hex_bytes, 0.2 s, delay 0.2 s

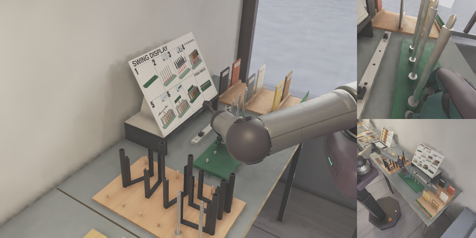R 184 749 1037, -23 92 31, 80 0 60, 21, tips 15 22 124, 15 72 125, 6 43 74, -10 40 66, -22 39 60. Base. Camera 773, 1 53 85, 100 -1 0

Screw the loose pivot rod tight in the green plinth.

800800800800800800E3F8018248008017D0801800800800800800800800800800800800800
